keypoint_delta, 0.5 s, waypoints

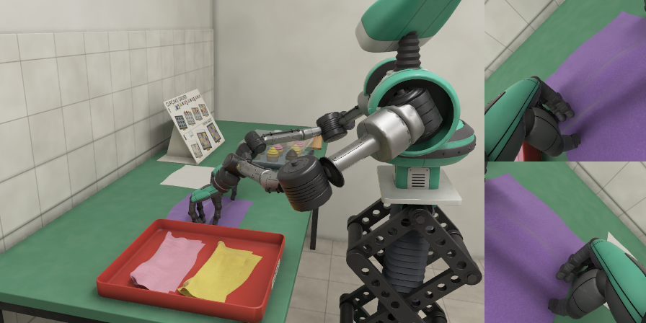R -60 569 1393, -3 100 -1, -99 -3 10, 30, tips 15 10 125, 21 53 126, 4 57 126, -13 53 121, -28 91 109. L -103 570 1201, -1 100 2, 94 2 -33, 25, tips 15 -15 124, 21 -54 126, 4 -56 125, -13 -54 122, -28 -55 109. Base. Camera 585, 1 30 95, 100 -2 0

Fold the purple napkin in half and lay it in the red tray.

R501503500470500504530501498t504548486i498475489m501484494r500493500l500498501 L500502500489500503510500496t501498500i500508498m500510500r500506499l500507500 B500500500
